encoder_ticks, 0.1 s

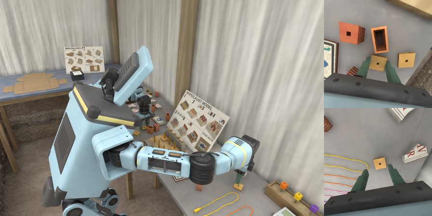R joints 123 52 -103 64 -83 85 -103, 597 -466 921, 0 -1 -100, 91 41 -1, 56. L joints 129 52 -116 126 -94 72 -12, 404 227 868, 0 0 -100, -100 -9 0, 42. Torso joints 404. Base. Camera -159 -936 1738, 45 75 -48, 86 -50 4
3450,2639,879,2777,1099,3015,876,56,3517,2639,729,3480,983,2871,1909,42,404,0,0,2048

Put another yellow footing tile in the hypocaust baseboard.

3451,2639,879,2778,1099,3015,876,56,3550,2646,758,3488,1030,2905,1873,34,404,0,0,2048
